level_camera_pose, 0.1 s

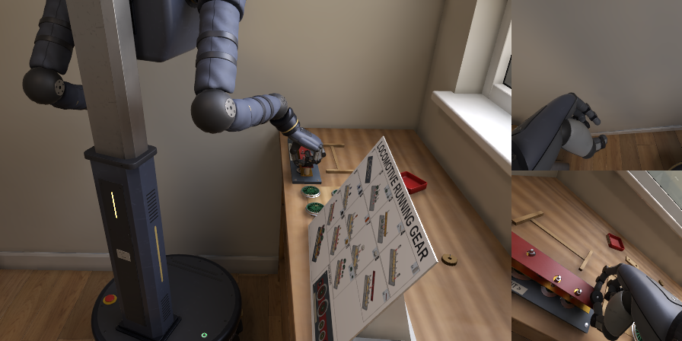R 161 609 1124, 0 100 1, 100 0 -1, 7, tips 12 33 107, 23 64 109, 7 45 69, -10 41 63, -21 40 57. L -517 669 1418, 0 100 0, 38 0 -92, 10, tips 15 -29 124, 15 -64 126, 6 -44 74, -10 -40 66, -22 -39 59. Base. Camera 1418, 0 49 87, 100 -1 0
R540652531500600501600500499007t500500500i500500500m500500500r500500500l500500500 L371667604500600500538500408010t500500500i500500500m500500500r500500500l500500500 B500500500

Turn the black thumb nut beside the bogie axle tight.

R540652531500600501600500498000t507505496i497492496m500500499r500500499 Li500500499m500500499
